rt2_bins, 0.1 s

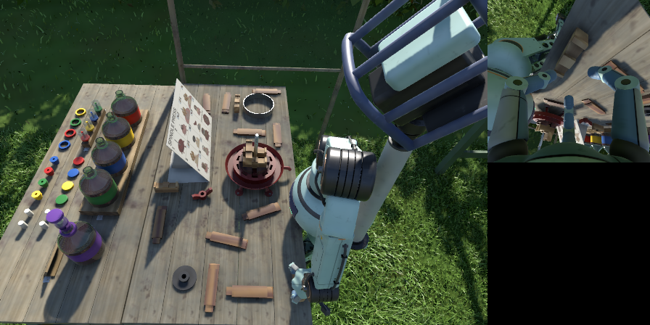R 79 317 107, 3 -33 -94, 100 8 0, 56, tips 0 -30 147, 36 21 147, -31 18 146. Base. Camera 292 629 1165, -1 -61 -79, -100 -2 3

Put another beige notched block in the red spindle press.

0 128 128 128 128 128 128 156 128 128 128 128 128 128 128 128 128 129 131 128
